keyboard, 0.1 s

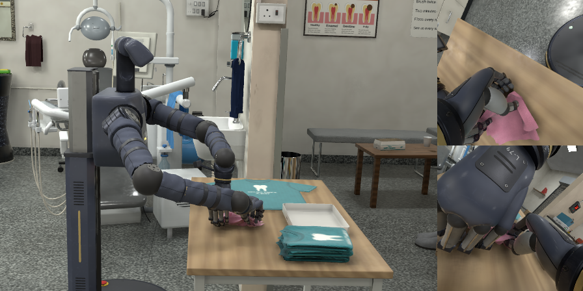R 129 676 1910, 16 88 44, 30 -47 83, 0, tips 15 43 122, 22 55 126, 5 53 125, -13 47 122, -27 49 110. L 22 677 1928, 16 88 45, 31 -47 83, 31, tips 15 -24 124, 21 -70 125, 4 -70 125, -12 -70 122, -28 -72 109. Base. Camera 705, 1 21 98, 100 -3 0

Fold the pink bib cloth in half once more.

L> r2 s1 k1 x1
